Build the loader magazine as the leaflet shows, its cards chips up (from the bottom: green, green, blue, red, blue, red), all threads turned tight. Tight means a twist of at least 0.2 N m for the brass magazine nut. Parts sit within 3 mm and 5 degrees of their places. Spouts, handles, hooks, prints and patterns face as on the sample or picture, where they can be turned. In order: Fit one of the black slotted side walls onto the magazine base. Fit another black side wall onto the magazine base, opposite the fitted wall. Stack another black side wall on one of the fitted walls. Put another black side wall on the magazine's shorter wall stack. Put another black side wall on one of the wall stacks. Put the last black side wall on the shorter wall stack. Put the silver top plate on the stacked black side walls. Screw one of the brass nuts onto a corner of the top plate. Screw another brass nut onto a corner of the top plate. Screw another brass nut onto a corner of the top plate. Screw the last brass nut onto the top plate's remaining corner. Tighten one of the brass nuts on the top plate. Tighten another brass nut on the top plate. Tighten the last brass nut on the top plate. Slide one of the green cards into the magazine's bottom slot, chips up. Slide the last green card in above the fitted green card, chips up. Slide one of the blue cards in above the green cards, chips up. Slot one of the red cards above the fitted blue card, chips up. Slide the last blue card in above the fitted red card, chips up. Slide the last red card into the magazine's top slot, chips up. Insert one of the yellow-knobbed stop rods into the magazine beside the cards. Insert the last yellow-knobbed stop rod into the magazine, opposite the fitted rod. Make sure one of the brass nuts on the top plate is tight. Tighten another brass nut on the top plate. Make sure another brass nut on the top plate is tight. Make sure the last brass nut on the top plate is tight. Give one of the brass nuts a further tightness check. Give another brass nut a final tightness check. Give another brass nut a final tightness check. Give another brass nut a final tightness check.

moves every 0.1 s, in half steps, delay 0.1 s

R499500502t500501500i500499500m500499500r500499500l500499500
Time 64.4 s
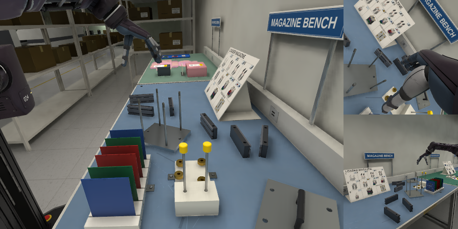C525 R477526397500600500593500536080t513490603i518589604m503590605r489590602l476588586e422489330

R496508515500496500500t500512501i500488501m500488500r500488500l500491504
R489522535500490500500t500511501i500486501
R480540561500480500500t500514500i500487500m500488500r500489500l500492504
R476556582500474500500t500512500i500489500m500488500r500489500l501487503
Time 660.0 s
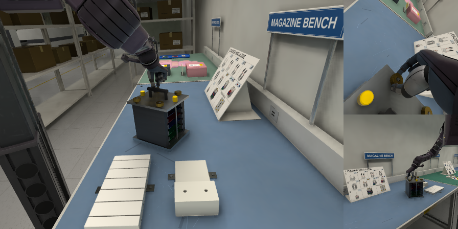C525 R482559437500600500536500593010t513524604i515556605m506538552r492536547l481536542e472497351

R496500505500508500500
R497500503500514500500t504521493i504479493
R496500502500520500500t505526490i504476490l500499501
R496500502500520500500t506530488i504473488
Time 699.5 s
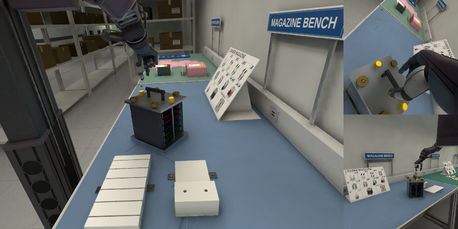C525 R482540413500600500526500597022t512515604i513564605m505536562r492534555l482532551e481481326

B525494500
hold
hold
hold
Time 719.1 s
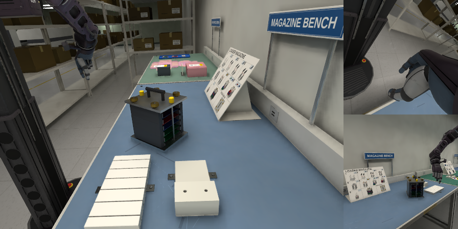C525 R409547448502600499434502575025t513513604i512565605m505537562r492534555l482533550e423465379

R552530494457504461500
R569540490444506448500
R584548490435506437500
R588550488433508433500
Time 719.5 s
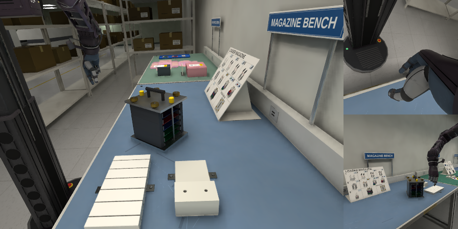C525 R422553445530589467443545569025t513513604i512565605m505537562r492534555l482533550e431467391

R590554490432508432500
R587554487432508432500
R585556486432506435500e515562641
R579552483437506439500e509542660
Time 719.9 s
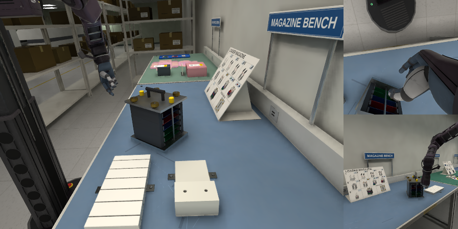C525 R440562441558547434475588541025t513513604i512565605m505537562r492534555l482533550e436478414

R566540487449504452500e501526648
R548524493464502465500e492518611
R524512497480502480500e491512560
R508506496
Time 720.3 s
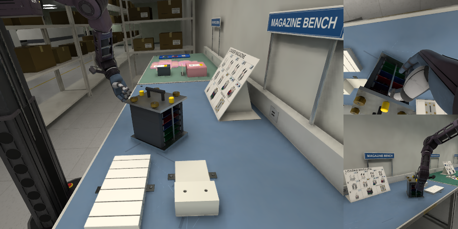C525 R451567439564513425500599517025t513513604i512565605m505537562r492534555l482533550e435482436

hold
R497500500
hold
Rt500499500i500502500
Rt500494501i502507501m499500510
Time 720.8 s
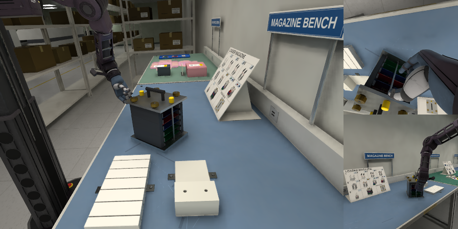C525 R451567439564512424501599516025t513513604i512565605m505537562r492534555l482533550e435482437

Rt500486501i504514501m499511529
Rt500480499i505518499m499537539
Rt500482498i505516498m501549531
Rt500489498i504510498m501540513
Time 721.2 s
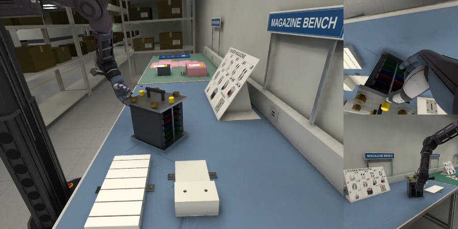C525 R451567439564512424501599516060t513497605i517582606m504558599r492534555l482533550e435482437

Rm501522501
hold
hold
R505492488t500511501i500488501m500488500
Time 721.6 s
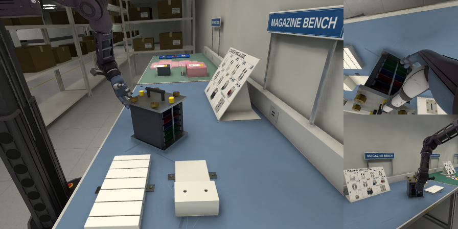C525 R451567439564512424501599516080t513490603i520589604m505589605r492534555l482533550e435482437

R515486473
R525480458t500514500i500488500m500488500
R531480451t500512500i500489500m500488500
R532486456500498500500t500513500i500488500m500488500
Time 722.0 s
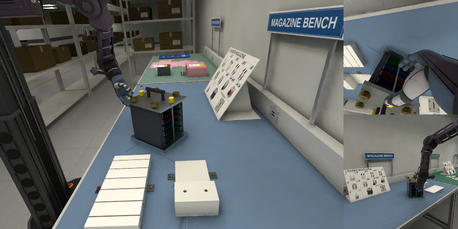C525 R454565434564512424501599516059t513503604i520575605m505576605r492534555l482533550e437479431

R527494471t500514500i500488500m500488500
R516498487t500512500i500489500m500489500
Rt500504500i500499500m500499500l500500499
Rt500501500i500496500m500496500l500499500
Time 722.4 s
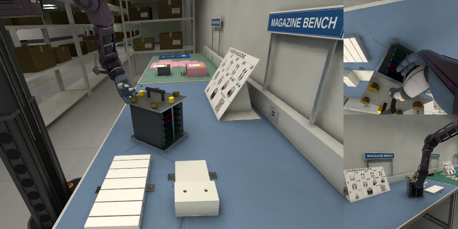C525 R459564428565512425500599516030t513518604i520561606m505561605r492534555l482533550e438477427

Rt500501500m500498500
Rt500506499i500495499m500495499r500500499l501500499
Rt500502500i500498500m500499500r500501500l501500500
Rt500506499i500497499m500497499r500500499l500501499
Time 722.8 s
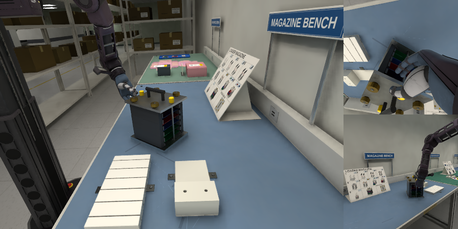C525 R459564428565512425500599516024t513521604i520558605m505558605r492534555l482533549e438477427

Rt500499500i500501500m500500501r500500501l500500501
hold
hold
R508498494
R516498487500502500500
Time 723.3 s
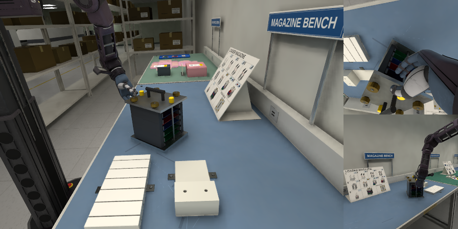C525 R459564428565512425500599516024t513521604i520558605m505558606r492534556l482533550e438477427

R523498482
R521500484
R515500489
hold
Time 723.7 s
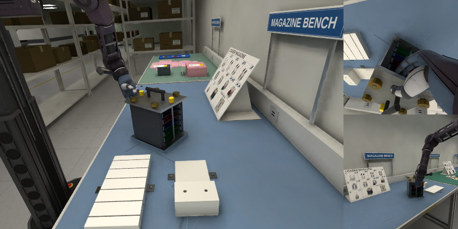C525 R464564425564512424500599516024t513521604i520558605m505558606r492534556l482533550e438476425

R499498502
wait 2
R487498510t500495500i500504500m500505499
R472500521
R455502535
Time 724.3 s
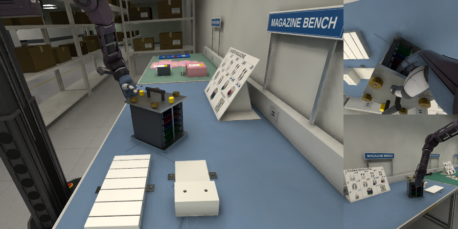C525 R463564425564512424501599516029t513519604i520560605m505560605r492534556l482533550e438476426

R444506544m500501500
R437510549
R439514548e490520552
R452512538e492512553
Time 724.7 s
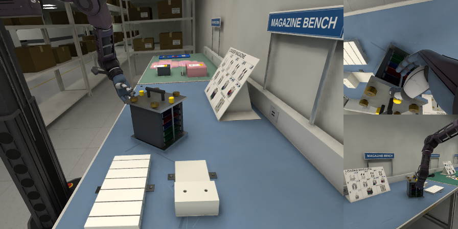C525 R453565433564512424500599517033t512516604i520562605m505563605r492534556l482533550e436480432

R468510528e494506542
R483506514e496506517
Re498504506
R497500500
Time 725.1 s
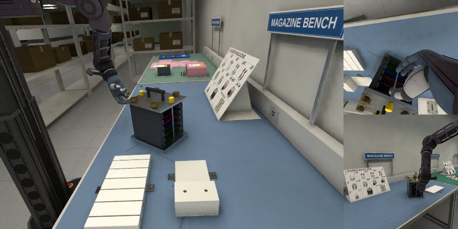C525 R447567438564512424501599516033t512516604i520562605m505563605r492534556l482533550e436482438

hold
hold
hold
hold
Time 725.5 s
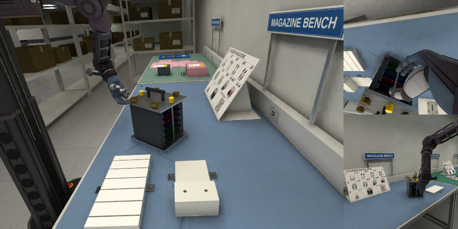C525 R447567438564512424501599517033t512516604i520562605m505563605r492534556l482533550e435482438

hold
hold
hold
hold
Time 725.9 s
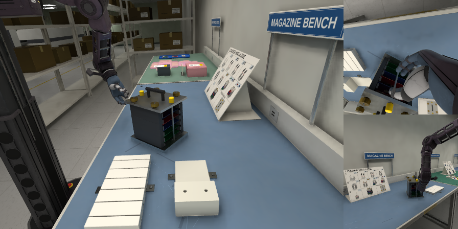C525 R447567438564512424501599517033t512516604i520562605m505563605r492534556l482533550e435481438

hold
hold
hold
hold
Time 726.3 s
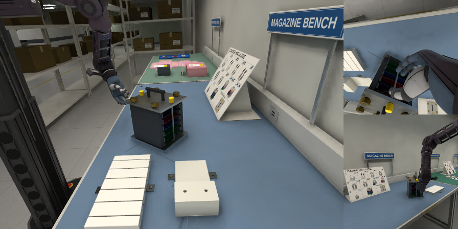C525 R447567438564512424501599517033t512516604i520562605m505563605r492534556l482533550e435481438

done
